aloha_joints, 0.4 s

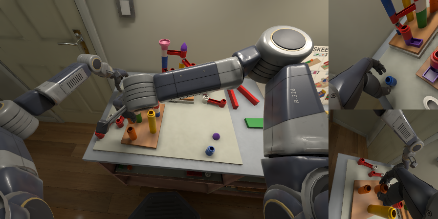R joints 5 105 -94 104 68 -66 59, 403 110 988, 9 -9 -99, 70 71 0, 23, tips 15 29 124, 23 65 125, 6 68 125, -10 43 56, -22 42 51. L joints 34 80 -85 56 85 -52 -11, 679 193 895, 0 0 -100, -86 50 0, 43, tips 15 -18 125, 23 -75 125, 6 -75 125, -10 -40 66, -21 -39 60. Torso joints 542. Base. Camera 110 -2 1397, 62 -3 -78, -5 -100 0
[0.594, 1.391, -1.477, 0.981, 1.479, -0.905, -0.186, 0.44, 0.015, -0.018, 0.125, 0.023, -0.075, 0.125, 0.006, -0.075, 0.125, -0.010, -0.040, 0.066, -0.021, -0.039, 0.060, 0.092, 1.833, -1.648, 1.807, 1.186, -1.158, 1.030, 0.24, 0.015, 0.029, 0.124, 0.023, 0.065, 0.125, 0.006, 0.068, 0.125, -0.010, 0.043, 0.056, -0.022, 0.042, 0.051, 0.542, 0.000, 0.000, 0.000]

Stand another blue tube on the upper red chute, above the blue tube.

[0.594, 1.391, -1.477, 0.981, 1.479, -0.905, -0.186, 0.45, 0.015, -0.018, 0.125, 0.023, -0.076, 0.125, 0.006, -0.076, 0.125, -0.010, -0.040, 0.066, -0.021, -0.039, 0.059, 0.036, 1.806, -1.676, 1.804, 1.140, -1.171, 1.088, 0.09, 0.018, 0.057, 0.113, 0.021, 0.052, 0.120, 0.006, 0.055, 0.120, -0.010, 0.043, 0.055, -0.021, 0.041, 0.051, 0.542, 0.000, 0.000, 0.000]
